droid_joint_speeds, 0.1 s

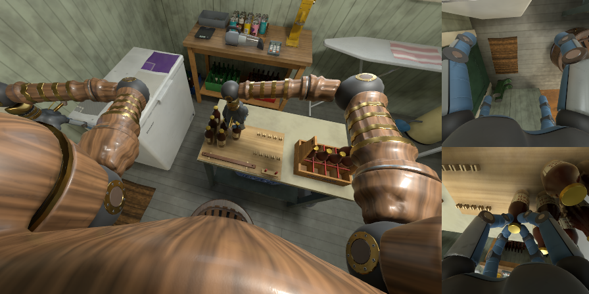R joints 16 82 -107 100 69 -85 47, 631 16 162, 15 -19 -97, 76 65 0, 20, tips 0 -19 179, 19 0 179, 1 21 179, -21 0 179. L joints 19 70 84 98 -70 -98 13, 334 811 236, -1 0 -100, 61 -80 0, 195, tips 0 110 179, 110 0 179, 0 -110 179, -110 0 179. Torso joints 449. Base. Camera 101 16 873, 45 9 -89, 19 -98 0

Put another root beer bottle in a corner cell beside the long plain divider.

[0.00, 0.00, 0.00, 0.00, 0.00, 0.00, 0.00, 0.97, 0.000, 0.000, 0.000, 0.000, 0.000, 0.000, 0.000, 0.000, 0.000, 0.000, 0.000, 0.000, 0.00, 0.00, 0.00, 0.00, 0.00, 0.00, 0.00, 0.00, 0.000, 0.000, 0.000, 0.000, 0.000, 0.000, 0.000, 0.000, 0.000, 0.000, 0.000, 0.000, 0.000, 0.000, 0.000, 0.00]
